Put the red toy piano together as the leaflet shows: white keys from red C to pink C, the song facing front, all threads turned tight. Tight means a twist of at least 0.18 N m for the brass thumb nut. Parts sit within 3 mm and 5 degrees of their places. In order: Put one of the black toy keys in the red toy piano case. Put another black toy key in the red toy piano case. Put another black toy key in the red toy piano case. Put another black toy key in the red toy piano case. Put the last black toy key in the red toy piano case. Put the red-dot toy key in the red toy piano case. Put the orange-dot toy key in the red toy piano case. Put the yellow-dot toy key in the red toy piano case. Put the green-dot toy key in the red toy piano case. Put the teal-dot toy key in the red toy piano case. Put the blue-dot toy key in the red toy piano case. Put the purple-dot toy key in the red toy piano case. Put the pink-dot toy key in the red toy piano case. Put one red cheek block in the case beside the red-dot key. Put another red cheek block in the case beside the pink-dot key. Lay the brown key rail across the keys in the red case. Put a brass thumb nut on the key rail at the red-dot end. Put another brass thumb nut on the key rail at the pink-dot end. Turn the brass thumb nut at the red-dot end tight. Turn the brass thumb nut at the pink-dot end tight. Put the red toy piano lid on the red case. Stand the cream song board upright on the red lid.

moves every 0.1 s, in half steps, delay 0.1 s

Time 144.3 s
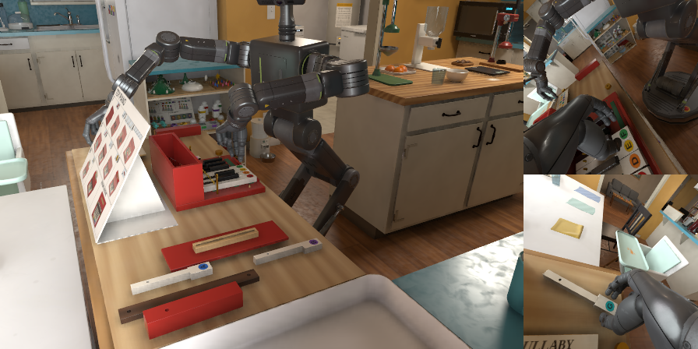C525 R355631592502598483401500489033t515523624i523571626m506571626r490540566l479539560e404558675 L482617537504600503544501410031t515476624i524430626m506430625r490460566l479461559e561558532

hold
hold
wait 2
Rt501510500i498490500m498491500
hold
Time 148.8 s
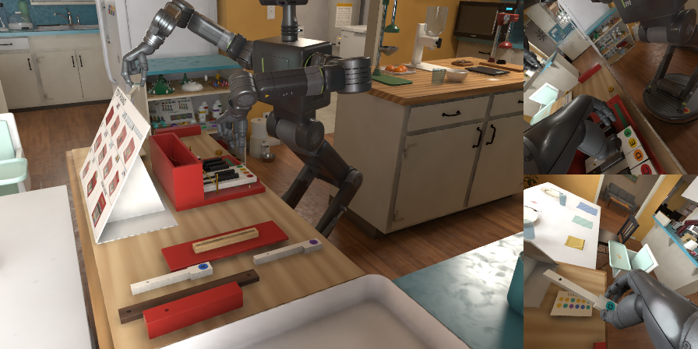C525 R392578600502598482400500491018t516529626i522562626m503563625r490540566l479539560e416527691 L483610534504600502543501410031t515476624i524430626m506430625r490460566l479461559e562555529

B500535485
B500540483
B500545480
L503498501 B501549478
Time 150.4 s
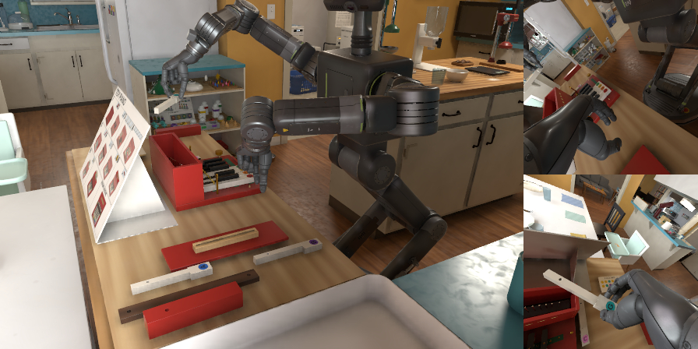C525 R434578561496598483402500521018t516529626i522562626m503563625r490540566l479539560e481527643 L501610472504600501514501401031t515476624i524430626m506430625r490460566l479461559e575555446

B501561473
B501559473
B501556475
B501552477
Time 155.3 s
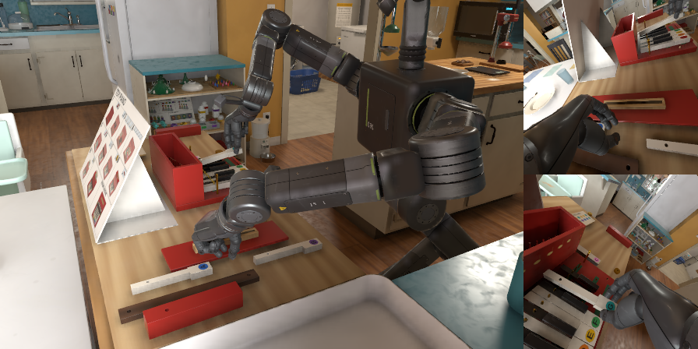C525 R479613542495600497451500587018t516529626i522562626m503563625r490540566l479539560e508532590 L484625424513597520584500446012t515467624i524440626m506439625r490460567l479461559e570558390

hold
hold
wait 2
R500500502500502498500
R499502502497504497500
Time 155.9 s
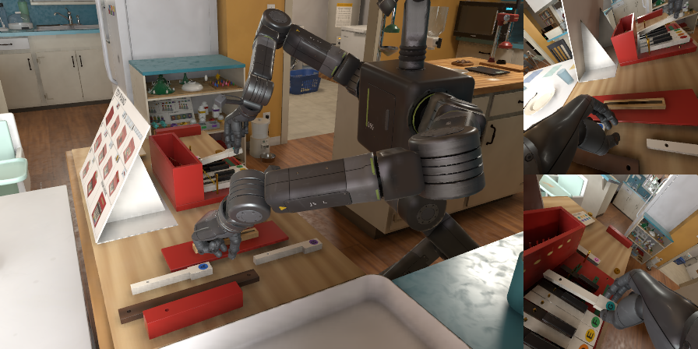C525 R479613542495600497450500587018t516529626i522562626m503563625r490540566l479539560e508532590 L483625424513597520584500446012t515467624i524440626m506439625r490460567l479461559e570559390

R499504502497504497500
R499502502497504497500
R499504502
R501504504
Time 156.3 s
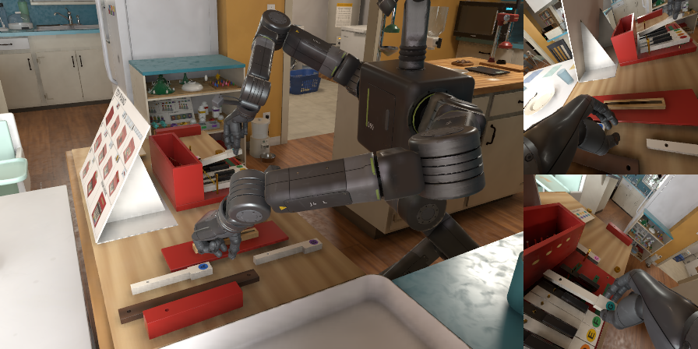C525 R478614542498600496453503588018t516529626i522562626m503563625r490540566l479539560e508533591 L483625424513597520584500446012t515467624i524440626m506439625r490460567l479461559e570559390

R501506504
R500506502
R500506502
R502506501500500502500
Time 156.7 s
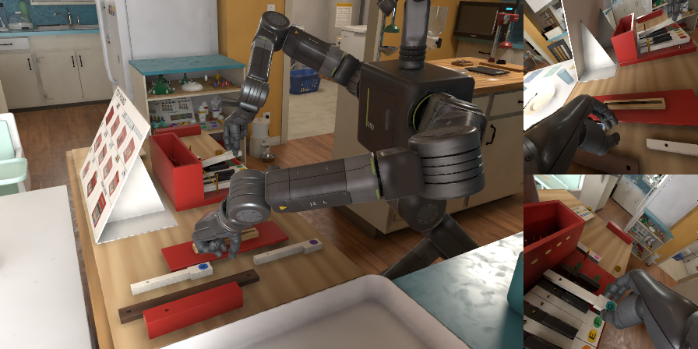C525 R478616542498600496453503588018t516529626i522562626m503563625r490540566l479539560e508534591 L484625424513597520584500446012t515467624i524440626m506439625r490460567l479461559e570559390

R505514505496500509500
R510522506493500514500
R508522506493498512500
R503516505
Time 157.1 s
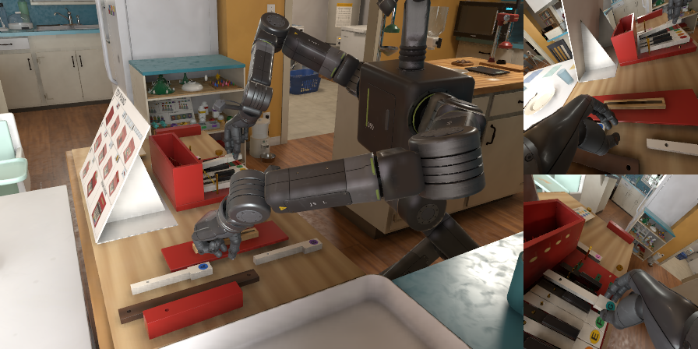C525 R479619542493600494453502588018t516529626i522562626m503563625r490540566l479539560e507535591 L483625424513597520584500446012t515467624i524440626m506439625r490460567l479461559e570559390

R499512504
R500510502 L502498501
R500510500
R502508501
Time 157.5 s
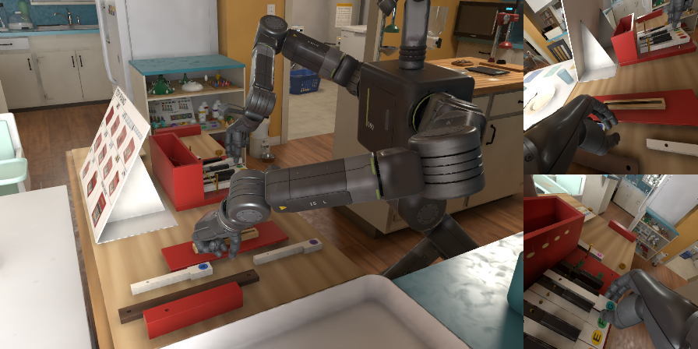C525 R479622542490599492452503588018t516529626i522562626m503563625r490540566l479539560e507537592 L484625424513597520584500446012t515467624i524440626m506439625r490460567l479461559e570559390

R500504502
R500502502e497512503
Re497512505
hold
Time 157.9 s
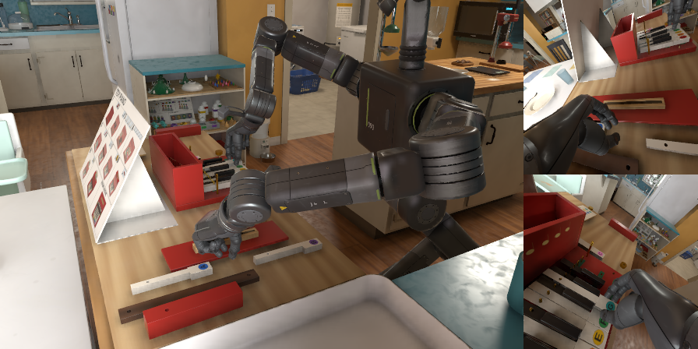C525 R479623542490599492452502588018t515529626i522562626m503563625r490540566l479539560e506539592 L484625424513597520584500446012t515467624i524440626m506439625r490460567l479461559e570559390

hold
hold
Rt499502499i499499500m500499500
Rt499500500i500499500m500499500
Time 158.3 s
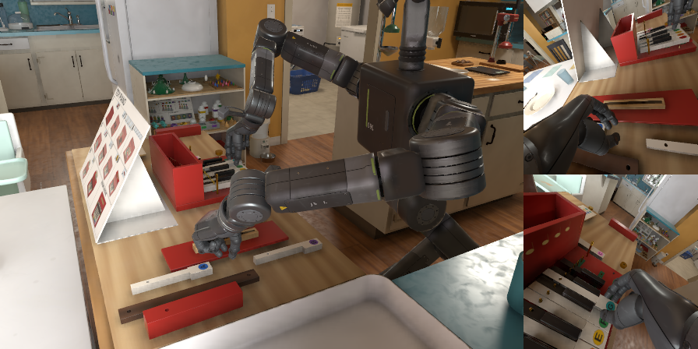C525 R479623542490599492452503588019t515529626i522563626m503563625r490540566l479539560e506539592 L484625424513597520584500446012t515467624i524440626m506439625r490460567l479461559e570559390

Rt500499500i500501500m500501500
Rt501500500i500501500m500502500
Rt501499500i500502500m500503500
Rt500498500i500503500m500503500
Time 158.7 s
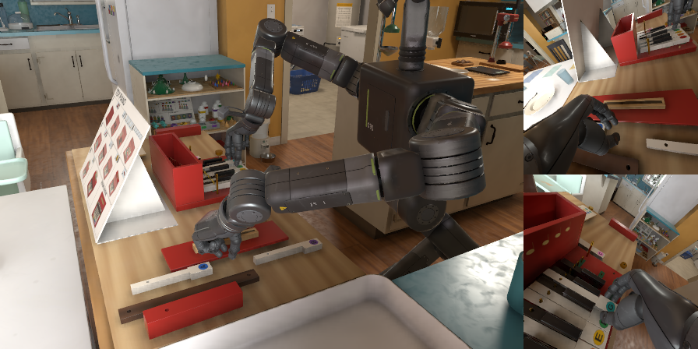C525 R479623542490599492452503588023t515527626i522565626m503565626r490540566l479539560e506539592 L484625424513597520584500446012t515467624i524440626m506439625r490460567l479461559e570559390

Rt500494499i501506500m501506500
Rt500496499i501504500m502504500
Rt500499499m502501500
Ri501500499
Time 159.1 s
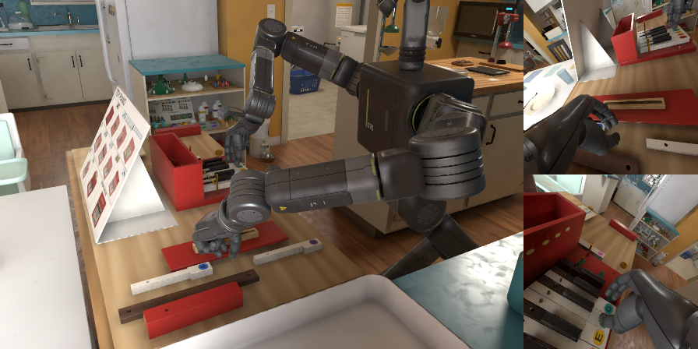C525 R479623542490599492452503588033t515522625i523570626m505570626r490540566l479539560e506539592 L484625424513597520584500446012t515467624i524440626m506439625r490460567l479461559e570559390

Rt500502499
Rm501500500
R502496501
R502488501
R502476501
R500464502
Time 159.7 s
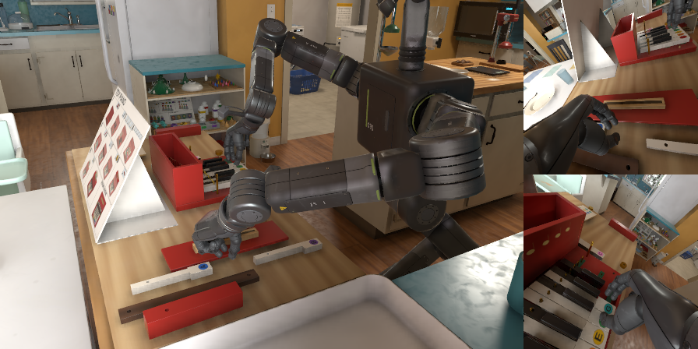C525 R479623542490599492452503588030t516524624i524569625m506569626r490540566l479539560e506539592 L484625424513597520584500446012t515467624i524440626m506439625r490460567l479461559e570559390

R494466510502500500500
R481478523501500498500
R462492545503500495500
R441502562505500495500
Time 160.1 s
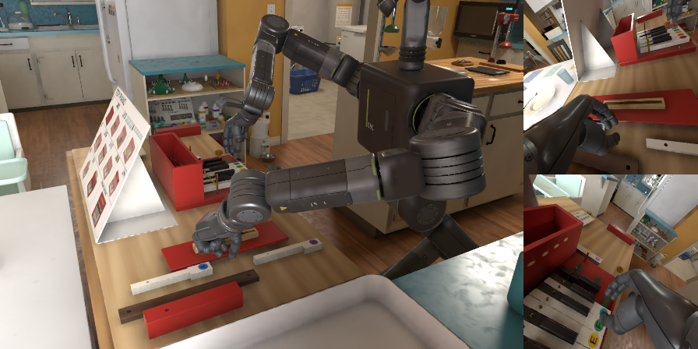C525 R477617544491599493452502588030t516524624i524569625m506569626r490540566l479539560e508537595 L484625424513597520584500446012t515467624i524440626m506439625r490460567l479461559e570559390

R428506576506502492500
R423502579506502492500e506526542
R423496579506502492500e505528538
R425492579507502494500e504520526
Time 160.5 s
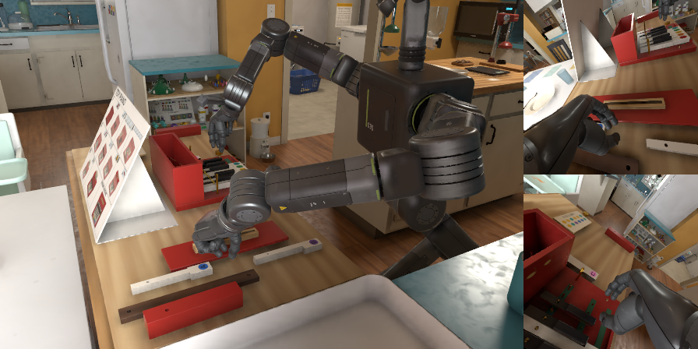C525 R463618558497600496453502588030t516524624i524569625m506569626r490540566l479539560e509540603 L484625424513597520584500446012t515467624i524440626m506439625r490460567l479461559e570559390

R435494568505500497500e503518520
R451502551504500499500e500524516
R471506532e497526511
R487504516
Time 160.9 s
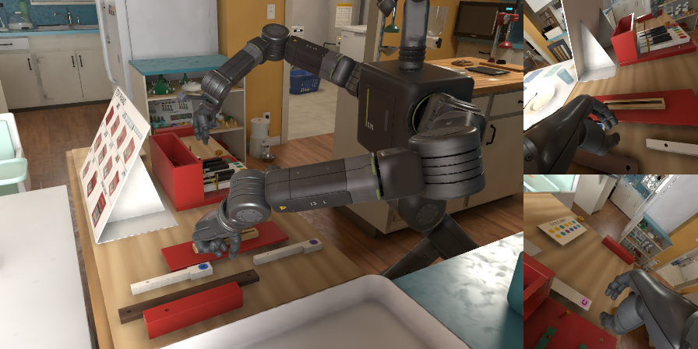C525 R450617571500600500453500588030t516524624i524569625m506569626r490540566l479539560e510545608 L484625424513597520584500446012t515467624i524440626m506439625r490460567l479461559e570559390

hold
hold
hold
R502498501
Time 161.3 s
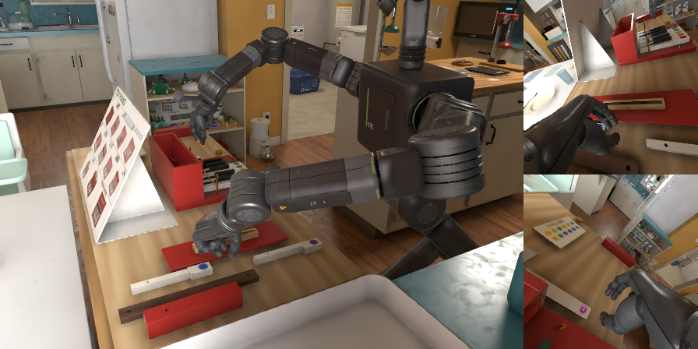C525 R448618573500600500453500589030t516524624i524569625m506569626r490540566l479539560e510547609 L484625424513597520584500446012t515467624i524440626m506439625r490460567l479461559e570559390

hold
L500504502
L500518502
L500528502
L500530502
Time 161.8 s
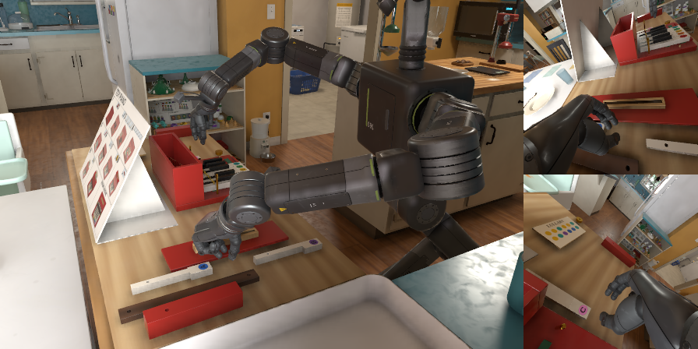C525 R448618573500600500453500589030t516524624i524569625m506569626r490540566l479539560e510547609 L484627425513597520584500446012t515467624i524440626m506439625r490460567l479461559e570559390

L499520494
L496508483
L491498473
L491498471
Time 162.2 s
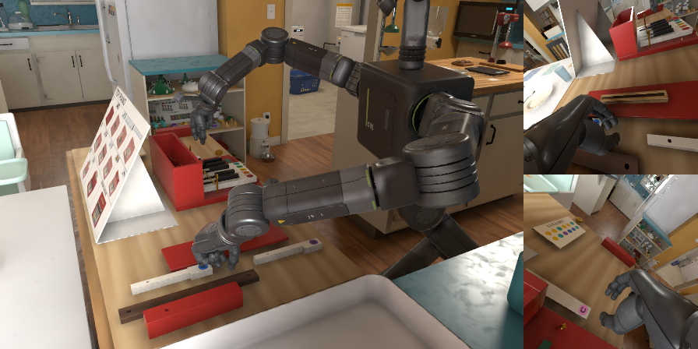C525 R448618573500600500453500589030t516524624i524569625m506569626r490540566l479539560e510547609 L483631423513597520584500446012t515467624i524440626m506439625r490460567l479461559e569562390

L494496477
L501490489
L504480499
L505468503
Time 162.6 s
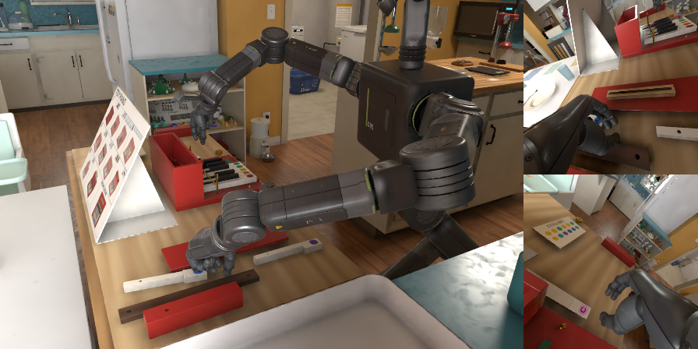C525 R448618573500600500453500589030t516524624i524569625m506569626r490540566l479539560e510547609 L481631418513597520584500446012t515467624i524440626m506439625r490460567l479461559e568563390

L502468501e504480501
L502480501
hold
hold
